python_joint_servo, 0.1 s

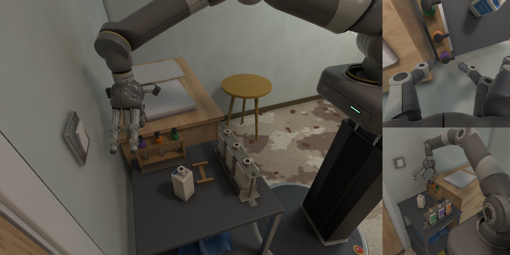R joints 24 62 33 58 -50 79 -96, 778 -81 1037, 1 7 -100, 21 98 7, 58, tips 0 -42 176, 30 125 157, 0 39 178, -30 125 157. Torso joints 892. Base. Camera 636 487 1461, -6 -78 -62, -99 13 -7
arm.servo_j([0.411, 1.085, 0.582, 1.005, -0.867, 1.378, -1.670])
arm.gripper.move(0.058)
arm.move_thumb(0.000, -0.042, 0.176)
arm.move_index(0.030, 0.125, 0.157)
arm.move_middle(0.000, 0.039, 0.178)
arm.move_ring(-0.030, 0.125, 0.157)
torso.move(0.892)
base.move(0.000, 0.000, 0.000)

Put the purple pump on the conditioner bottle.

arm.servo_j([0.410, 1.089, 0.582, 1.005, -0.868, 1.373, -1.674])
arm.move_ring(-0.030, 0.126, 0.156)
